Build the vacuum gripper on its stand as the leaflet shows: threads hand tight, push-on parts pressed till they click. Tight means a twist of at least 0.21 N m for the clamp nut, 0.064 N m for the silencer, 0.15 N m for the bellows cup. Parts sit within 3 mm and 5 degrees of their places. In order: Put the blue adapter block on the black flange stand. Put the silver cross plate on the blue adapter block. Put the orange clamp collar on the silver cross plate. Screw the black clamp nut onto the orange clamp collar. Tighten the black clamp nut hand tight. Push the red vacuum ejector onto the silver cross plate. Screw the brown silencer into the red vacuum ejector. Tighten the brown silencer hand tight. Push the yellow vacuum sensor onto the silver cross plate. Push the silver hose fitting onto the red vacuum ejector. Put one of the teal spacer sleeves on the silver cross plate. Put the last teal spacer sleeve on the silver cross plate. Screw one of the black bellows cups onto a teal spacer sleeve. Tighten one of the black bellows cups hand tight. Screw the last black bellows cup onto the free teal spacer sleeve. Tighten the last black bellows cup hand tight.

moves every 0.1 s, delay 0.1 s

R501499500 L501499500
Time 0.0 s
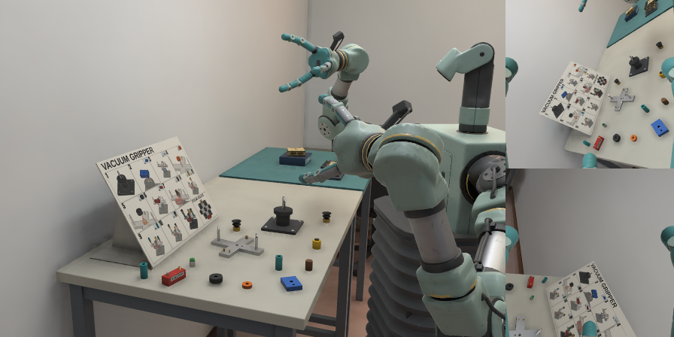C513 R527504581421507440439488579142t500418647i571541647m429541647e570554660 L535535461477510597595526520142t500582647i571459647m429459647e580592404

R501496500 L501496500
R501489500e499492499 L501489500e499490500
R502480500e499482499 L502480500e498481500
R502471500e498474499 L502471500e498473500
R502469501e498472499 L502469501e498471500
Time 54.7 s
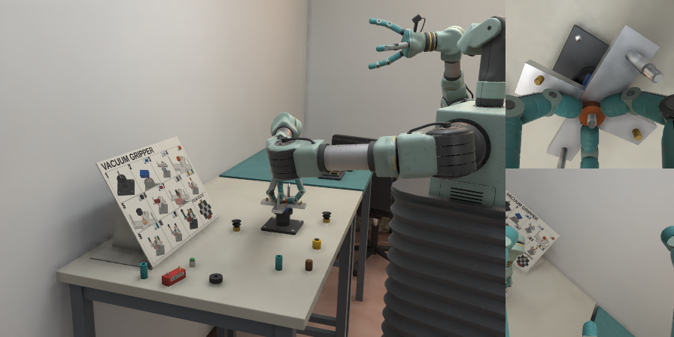C513 R596489641400507506505488599142t500418647i571541647m429541647e680540672 L524609607499600500424500435021t500520632i515492632m484491632e521558536

Lt500504500m497498500
L501499499t500504500i503498500m497498500
hold
Lm499500500
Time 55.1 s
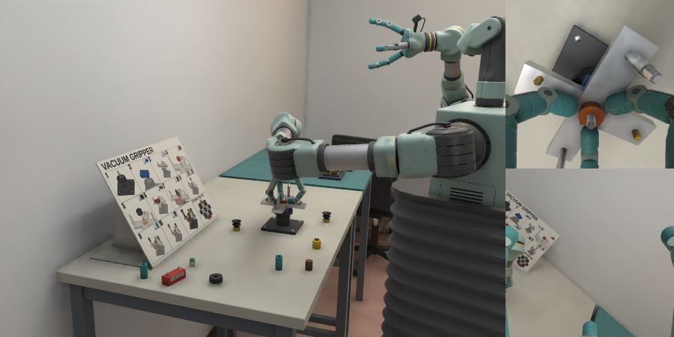C513 R595489641400507506505488599142t500418647i571541647m429541647e680540672 L524609607499600500424500435029t500525632i518490631m481489632e521558536

L501498499
L501491499t500499500i501500501
L500481499
L500467498t500498500i502499500
L500459498t500499501m500499501
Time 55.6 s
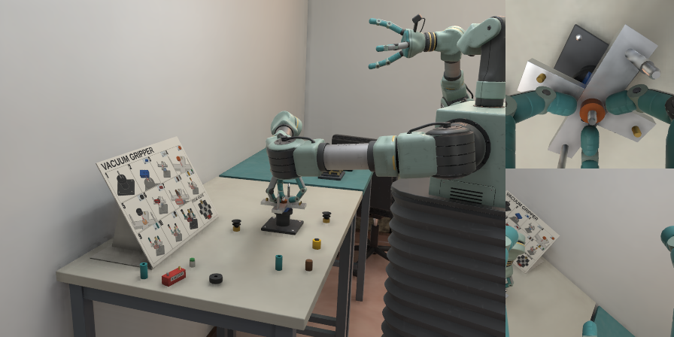C513 R595489641400507506505488599142t500418647i571541647m429541647e680540672 L524606607499600500424500435030t500525632i519489632m480489631e521555537

L501460498i501499500m499499501
L501467498
L501480499
L500489499
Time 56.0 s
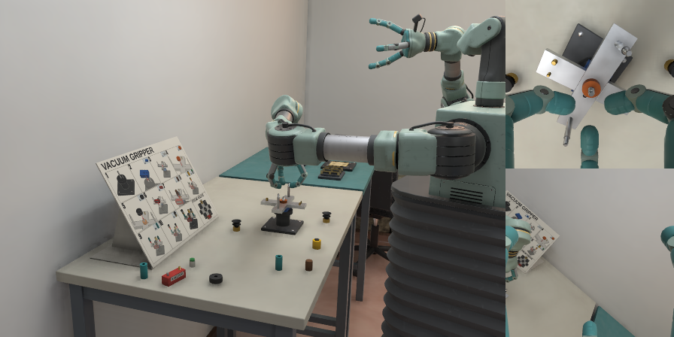C513 R596489641400507506505488599142t500418647i571541647m429541647e680540672 L524594607499600500424500435032t500524632i521488632m480488632e521547537

hold
L500498498
hold
hold
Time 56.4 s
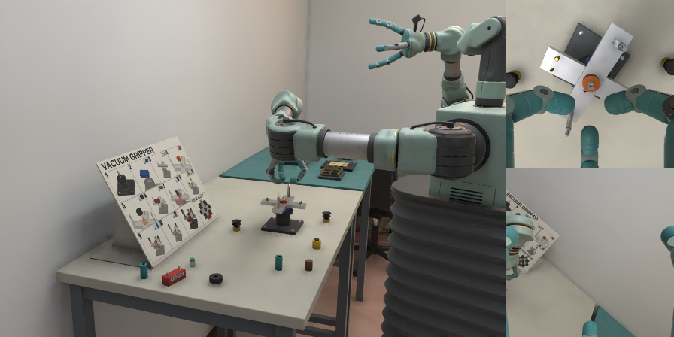C513 R595489641400507506505488599142t500418647i571541647m429541647e680540672 L524593607499600500424500435032t500524633i521488632m480488632e521547537

Lt500502502i502499502m498499502
Lt500514510i513493511m487493511
Lt500534515i531482516m469482516
Lt500547512i541476512m459476512
Lt500542503i536479503m464479503
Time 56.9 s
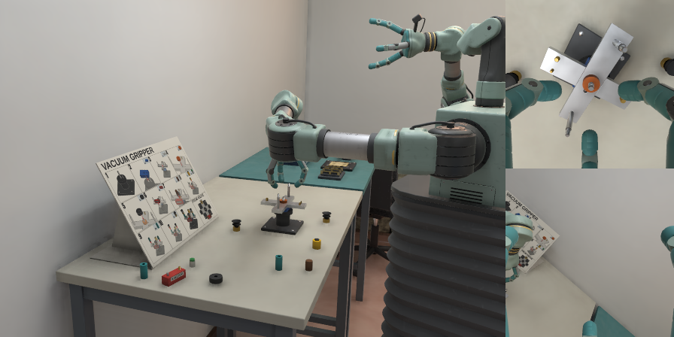C513 R596489641400507506505488599142t500418647i571541647m429541647e680540672 L524593607499600500424500435079t500548646i541476647m459476647e521547537

Lt500525498i522487498m478487498
Lt500511498i510494498
Lm496498499
hold
